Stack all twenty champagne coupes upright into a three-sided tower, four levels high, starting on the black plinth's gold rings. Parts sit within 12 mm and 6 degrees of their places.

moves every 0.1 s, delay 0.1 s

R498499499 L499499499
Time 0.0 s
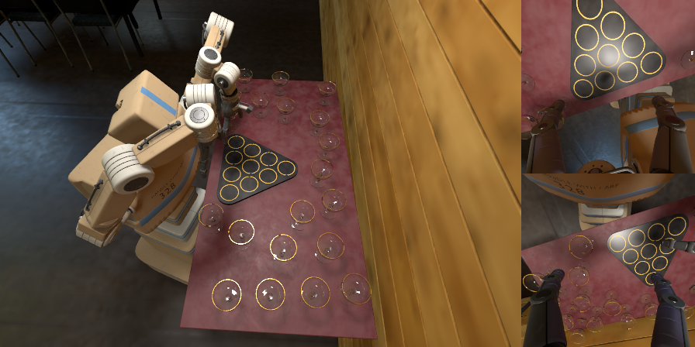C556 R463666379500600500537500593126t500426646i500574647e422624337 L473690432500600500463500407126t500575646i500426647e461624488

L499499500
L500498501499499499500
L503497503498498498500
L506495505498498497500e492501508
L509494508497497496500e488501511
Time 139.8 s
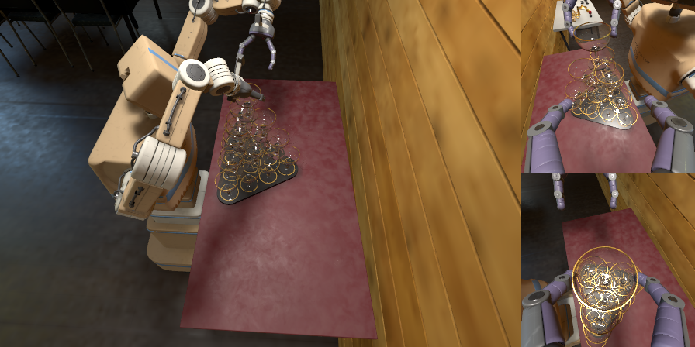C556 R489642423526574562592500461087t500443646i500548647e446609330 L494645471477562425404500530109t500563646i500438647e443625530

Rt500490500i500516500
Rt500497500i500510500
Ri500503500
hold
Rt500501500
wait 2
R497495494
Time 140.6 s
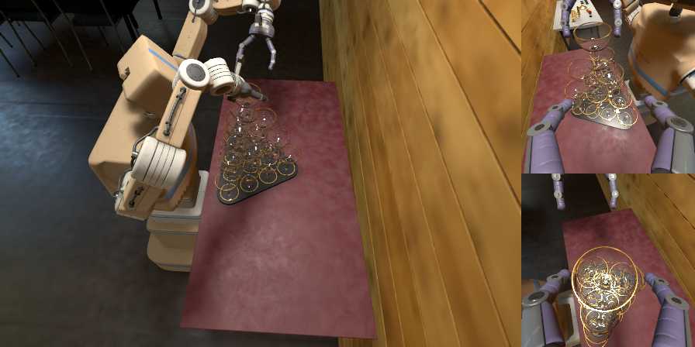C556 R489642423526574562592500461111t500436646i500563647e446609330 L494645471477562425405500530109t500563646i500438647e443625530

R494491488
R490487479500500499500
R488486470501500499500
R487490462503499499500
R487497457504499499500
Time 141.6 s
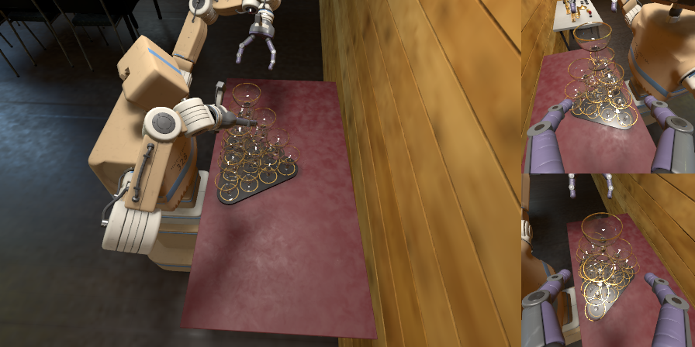C556 R479639392528566570593499463111t500436646i500563647e436619297 L494645471477562425404500530109t500563646i500438647e443625530

R493506474503499499500
R495503484
R497501492
hold
hold
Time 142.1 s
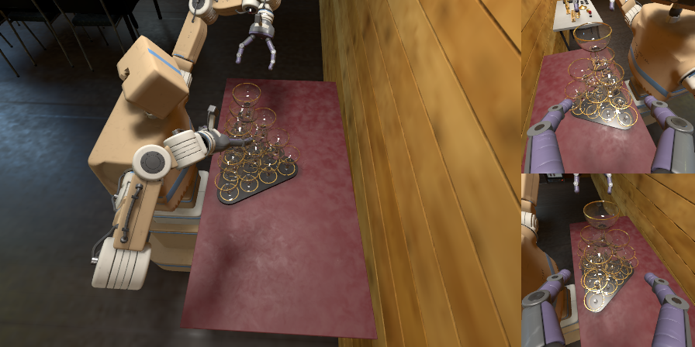C556 R476642380528562573593500464111t500436646i500563647e432628285 L494645471477562425404500530109t500563646i500438647e443625530

hold
hold
hold
hold
hold
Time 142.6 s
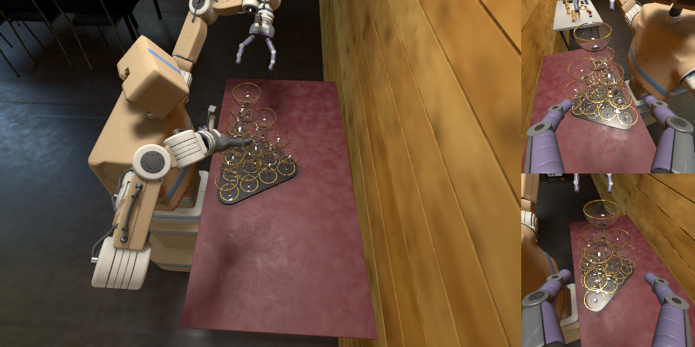C556 R476642380528562573593500464111t500436646i500563647e432628285 L494645471477562425405500530109t500563646i500438647e443625530

hold
hold
hold
hold
hold
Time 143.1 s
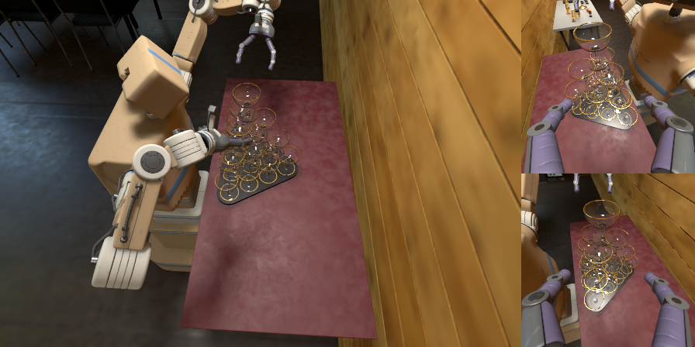C556 R476642380528562573593500464111t500436646i500563647e432628285 L494645471477562425405500530109t500563646i500438647e443625530

done
